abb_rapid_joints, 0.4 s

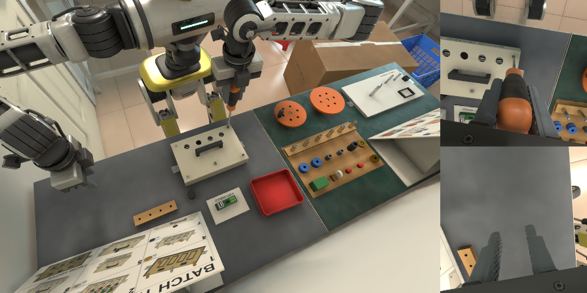R joints 100 97 -98 127 -89 93 -55, 291 -391 912, 0 0 -100, -100 9 0, 30. L joints 101 20 -79 122 106 -97 -86, 282 27 1002, 1 0 -100, 16 99 0, 29. Torso joints 359. Base. Camera 607 -212 1451, -40 26 -88, 48 88 5
T_ROB_R: MoveAbsJ [100.4,97.0,-97.8,127.3,-89.2,92.8,-54.5], vmax, fine, tool0;
T_ROB_R: g_MoveTo 30.0;
T_ROB_L: MoveAbsJ [100.7,20.5,-78.9,122.2,106.1,-97.2,-85.6], vmax, fine, tool0;
T_ROB_L: g_MoveTo 28.8;
Set_torso [359.1];
Set_base [0.0,0.0,0.0];

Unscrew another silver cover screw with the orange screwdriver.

T_ROB_R: MoveAbsJ [100.4,97.0,-97.8,127.2,-89.2,92.9,-54.6], vmax, fine, tool0;
T_ROB_L: MoveAbsJ [106.0,21.1,-84.2,122.4,108.6,-92.2,-32.8], vmax, fine, tool0;
T_ROB_L: g_MoveTo 1.3;
